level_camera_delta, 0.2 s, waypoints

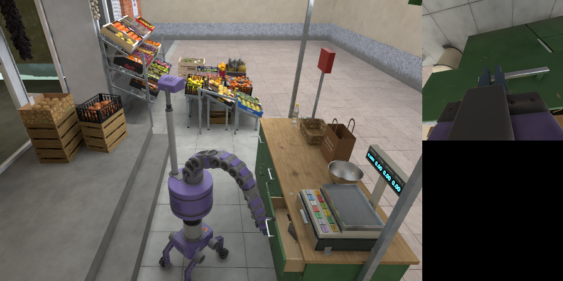R 375 1503 1210, 31 95 -1, 1 0 100, 14. Base. Camera 1589, 0 53 85, 100 0 0

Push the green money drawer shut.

R548500500499500495501 B500500500
